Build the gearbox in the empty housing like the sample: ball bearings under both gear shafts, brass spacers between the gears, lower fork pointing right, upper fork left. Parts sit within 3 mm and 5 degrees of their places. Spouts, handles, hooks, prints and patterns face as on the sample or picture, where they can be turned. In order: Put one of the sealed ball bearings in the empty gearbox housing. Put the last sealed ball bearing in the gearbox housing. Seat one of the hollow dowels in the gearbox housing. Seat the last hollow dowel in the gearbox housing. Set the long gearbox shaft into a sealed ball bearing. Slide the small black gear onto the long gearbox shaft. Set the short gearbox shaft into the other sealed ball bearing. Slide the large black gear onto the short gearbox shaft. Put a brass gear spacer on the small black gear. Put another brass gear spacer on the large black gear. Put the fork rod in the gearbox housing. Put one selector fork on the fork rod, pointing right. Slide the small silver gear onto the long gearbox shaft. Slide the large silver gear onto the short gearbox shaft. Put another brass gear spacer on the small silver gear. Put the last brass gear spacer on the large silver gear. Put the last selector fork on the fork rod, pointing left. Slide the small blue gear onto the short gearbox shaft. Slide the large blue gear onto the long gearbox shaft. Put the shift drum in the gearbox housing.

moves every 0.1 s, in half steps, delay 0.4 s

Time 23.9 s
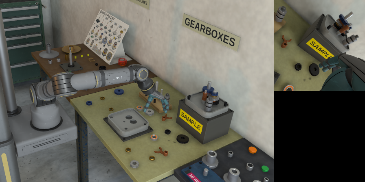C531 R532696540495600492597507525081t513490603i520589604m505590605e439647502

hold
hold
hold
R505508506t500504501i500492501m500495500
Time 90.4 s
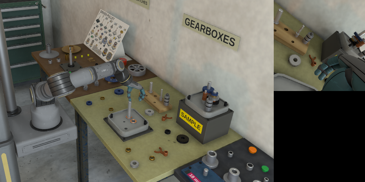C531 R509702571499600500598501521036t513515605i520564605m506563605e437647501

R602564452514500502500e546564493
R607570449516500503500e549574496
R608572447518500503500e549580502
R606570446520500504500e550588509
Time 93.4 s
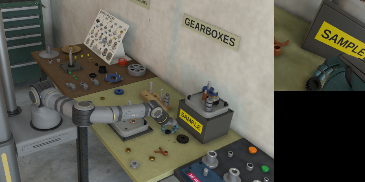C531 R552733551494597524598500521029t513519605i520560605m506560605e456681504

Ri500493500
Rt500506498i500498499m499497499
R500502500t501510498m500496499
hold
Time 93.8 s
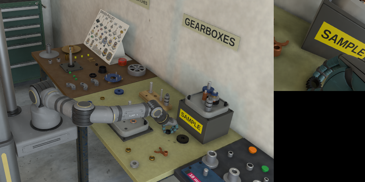C531 R552733551495597524598500521022t513522605i520557606m506556606e456681504

R500494500t501507499m500498500
R499478502i499497500m500497500
R495456503i499496499
R488432505501498498500m500496499e490472491
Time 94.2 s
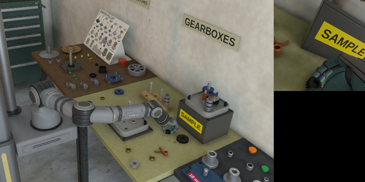C531 R552733551494597524598500521020t513523605i520556605m505556605e456681504

R476412510e483460487
R459398517500496500500e472450481
R438396525500496500500e462446474
R419404532500492500500
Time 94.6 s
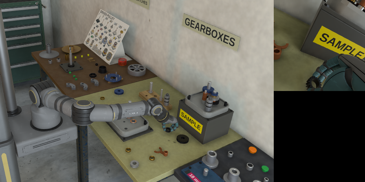C531 R551729551494597524598500521020t513523605i520556605m505556606e456679503

R404420536499488502500
R394434539499484502500
R389444544499480502500e445470469
R386450545501478502500e449482470
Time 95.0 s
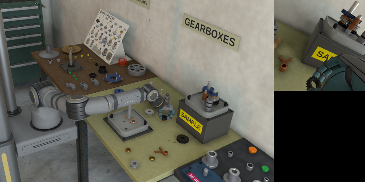C531 R543712554495597524597500523020t513523605i520556605m505556606e452671500

R393454543501476502500
R402462539501474502500
R422478531500476500500
R446498521502482501500
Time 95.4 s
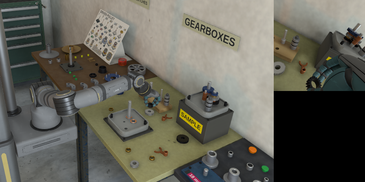C531 R525700561493597523595500532020t513523605i520555605m505556606e442663495

R469510512
R488510507501496502500t499507499i499497500
hold
hold
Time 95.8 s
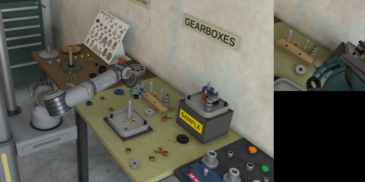C531 R508694567489597521589500545020t513523605i520555605m505556606e435661491

R502500501
hold
R494502505496500499500
R484504512490502497500
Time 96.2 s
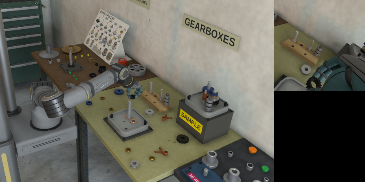C531 R505696568488597522588500548020t512523605i520556606m505556606e433662489

R479508513487502494500
R486514511
R494518505
R500522500e503512497
R500522500
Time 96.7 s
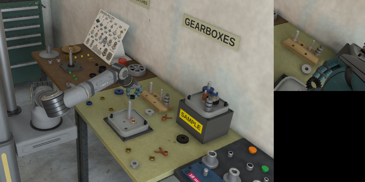C531 R504696569488597520588501548020t512523605i520556606m505556606e433661490

R502518501
R502516501
R502520501501500502500
R500528500503500503500t501507498i500497499
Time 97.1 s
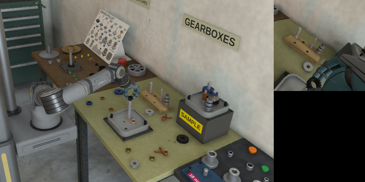C531 R502699570491598516588501547020t512523605i520556606m505556606e432659490

R502538501505500504500
R502550501507500504500
R502560499509500505500
R501564498
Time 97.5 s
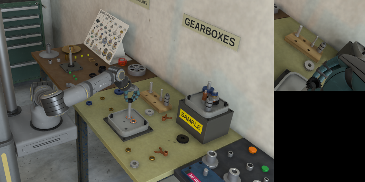C531 R502702570490598516588501547020t512523605i520556606m505556606e432660490

R501562498e502526492
R500554500
R501546502
R502534501
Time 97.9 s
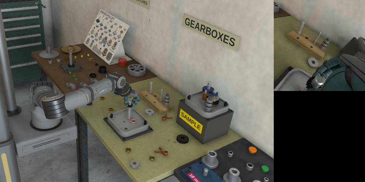C531 R503710570488597520588501547020t512523605i520556606m505556606e433664489

R502526501
R500516500
hold
hold
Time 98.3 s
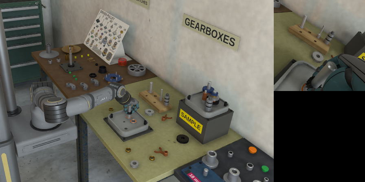C531 R503721570487597522588501547020t513523605i520556606m505556606e434668488

hold
Rt500505499m500498499
Rt500502500i500499500m500499500
Rt500499500i500501500m500501500
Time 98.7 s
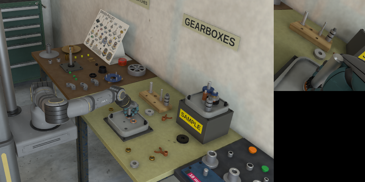C531 R503724570487597522588501547020t513523605i520556606m505556606e434668488

Rt500499500i500502500m500501500
Rt500498500i500502500m500502500
Rt500498500i500503500m500503500
Rt500495500i500505500m500506500
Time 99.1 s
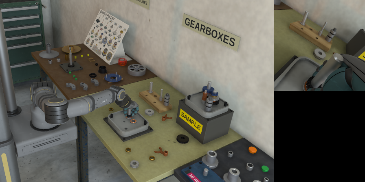C531 R503724570487597522588501547021t513522605i520556606m505556605e434668488

hold
Rm500503500
hold
hold
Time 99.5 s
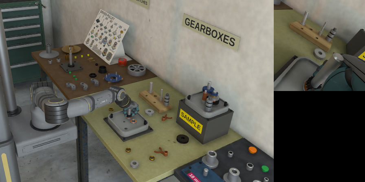C531 R503724570487597522588501547025t513520605i520558606m505558606e434668488

hold
R502498501
R502486501
R501468502
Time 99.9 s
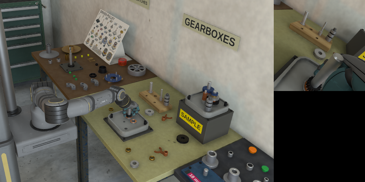C531 R503724570487597522588501547034t513516605i520562606m505563606e434668488

R499444502
R500422500e493484502
R501400502e493482502
R506388508500502500500
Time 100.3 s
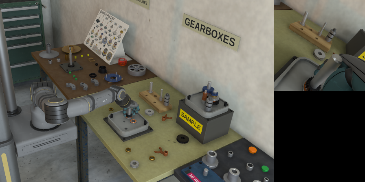C531 R503723570487597522588501547034t513516605i520562606m505563606e434668488

R515396534496502499500
R526416560491504495500
R539450591488506492500
R546478610484506491500e574442593
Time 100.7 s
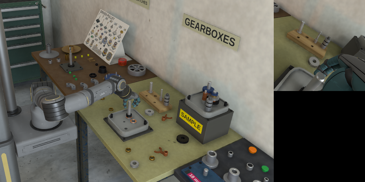C531 R503709570487597522588501547034t513516605i520562606m505563606e433665488

R551500620484506491500e580454608
R553514623486506492500e578470615
R553520621488506492500e570482619
R553522621488506492500e565498622
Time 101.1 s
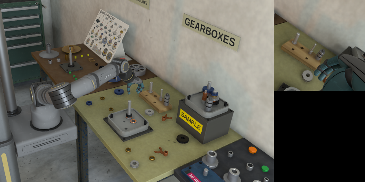C531 R507695580491598517590501545034t513516605i520562606m505563606e439656496

R554522619490506493500e560512627
R554524619490506493500e553524629
R552524618492504493500e544538630
R551524616
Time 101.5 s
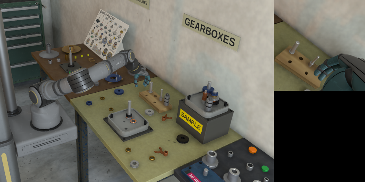C531 R517697601495600508591501542034t513516605i520562606m505563606e452649516

R548526604495502496500
R542528588
R530532561
R518534537
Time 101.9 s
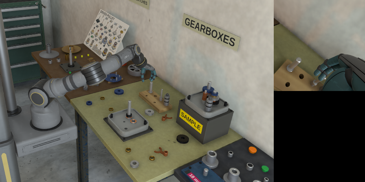C531 R526700622498600502592501539034t513516605i520562606m505563606e462653538

R508526515
hold
hold
hold
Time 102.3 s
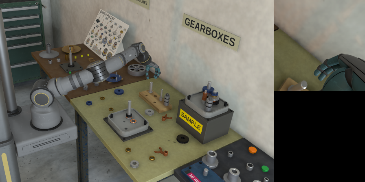C531 R532705637499600500592501538034t513516605i520562606m505563606e465661559

hold
hold
hold
R501498498
hold
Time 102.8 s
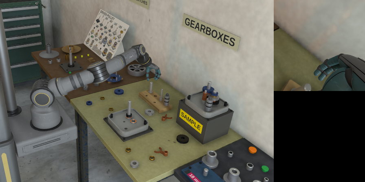C531 R533708638500600500592500538034t513516605i520562606m505563606e465663561

hold
R499512498t500502500i500498500m500498500
R498526499
R498536499
R500534500
R501528498
R501522498
R501516498
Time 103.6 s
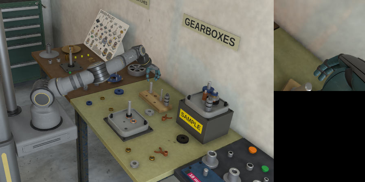C531 R533710638500600500592500538031t513517605i520561606m505561606e465663561

R500512500
hold
hold
hold
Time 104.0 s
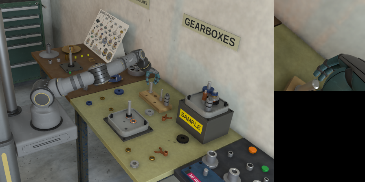C531 R533715638500600500592500538030t513518605i520561606m505561606e466665560

Rt500504500i500496500m500496500
Rt500507500i500493500m500494500
Rm500494500
Rt500506500i500493500m500494500
Rt500506500i500493500m500494500
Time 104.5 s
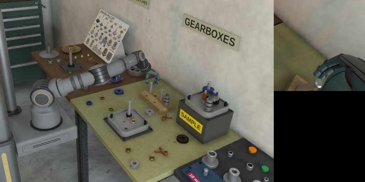C531 R533717638500600500592500538030t513518605i520561606m505561606e466665560

Rt500506499i500493499m500494499
Rt500502499i500493499m500494499
Rt500505498i499497499m500498499
Rt500510497i498496498m500497498
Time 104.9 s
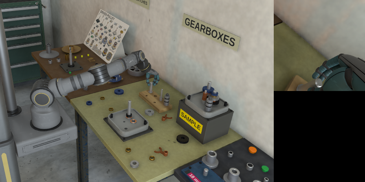C531 R533717638500600500592500538017t513525605i520553606m505554606e466665560

Rt501516495i498495498m500496497
R501496498m500494497
R501484498i499494498
R501468496i499493498
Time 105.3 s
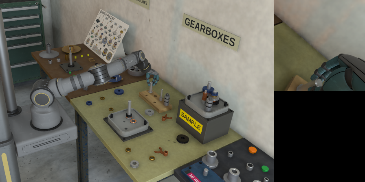C531 R533717638500600500592500538011t513525605i521548606m505550606e466665560

R503448482e498484487
R507440462e499478468
R511446428500502500500e502472438
R514462398
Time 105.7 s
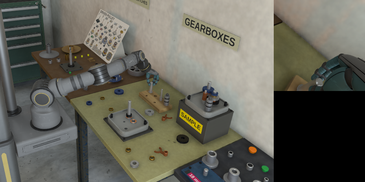C531 R533716638500600500592500538010t513528604i520549606m506551605e466665560

R513480374500504500500
R505488366500504500500
R495494365500506500500e474470386
R484494368499506502500e465472389
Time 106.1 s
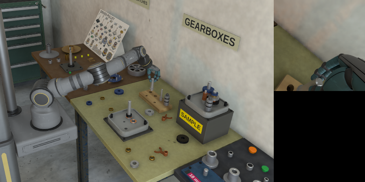C531 R534707633500600500593500538009t513528604i521549606m506551605e466661556

R471496368499508502500e455472392
R462494371499508502500e443468397
R448496376500510500500e431468402
R440496382499510502500t503514496m499493497e421470409
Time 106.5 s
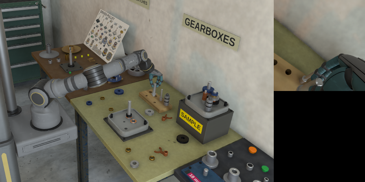C531 R535704610501600501593499536009t513528604i521549606m506551605e463655536

R429494389499510502500e410470417
R423494395499510502500e406474426
R423498410499510502500e406480436
R429504424499510502500e416488447
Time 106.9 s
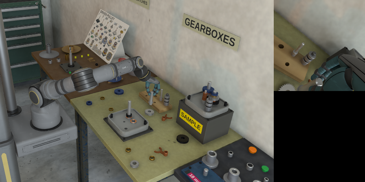C531 R529704587500600501595499531009t513528604i521549606m506551605e454650517

R447514448499508502500
R467520469
R485518487
hold
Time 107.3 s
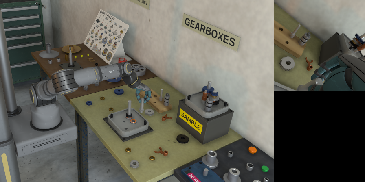C531 R516703568500600500597500525009t514528605i521549606m506550605e437645503

R500502500
hold
Rt500513496i498492497m499494498
hold
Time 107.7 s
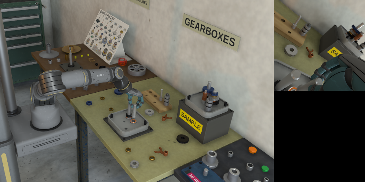C531 R509706561500600500598500522009t514528605i521549606m506550605e429644498

hold
hold
R501500502
hold
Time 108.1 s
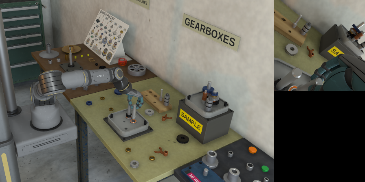C531 R508707561500600500598500522009t513528605i521549606m505550605e429644498

hold
hold
R500508500501500496500
R499518502502500494500
R498524501502500494500
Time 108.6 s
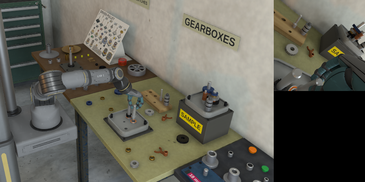C531 R508707561500600500598500522009t513528605i521548606m505550606e429644499

R499522502
R500516500
R502510501
R500508500
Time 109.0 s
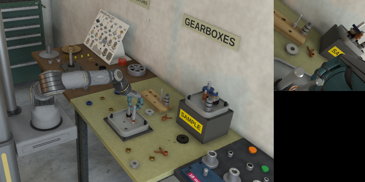C531 R508709561502600501598498522009t513528605i521548606m505550606e429644498

R500508500
R500506500
hold
hold
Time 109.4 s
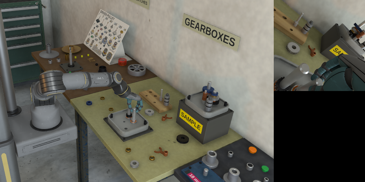C531 R508712561503600501598497522009t513528605i521548606m505550606e429644499

hold
R502502501t501507498i499497499m500497499
Rt501500500i500499500m500499500
Rt500499500i500501500m500501500
Rt500499500i500502500m500502500
Rt500498500i500503500m500503500
Rt500498500i500503500m500503500
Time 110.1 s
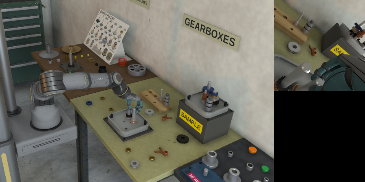C531 R508713561503600501598497522009t513528605i521549606m505551606e429644499

Rt500492500i500509500m500508500
Rt500490500i499512500m500511500
Rm501508499
hold
hold
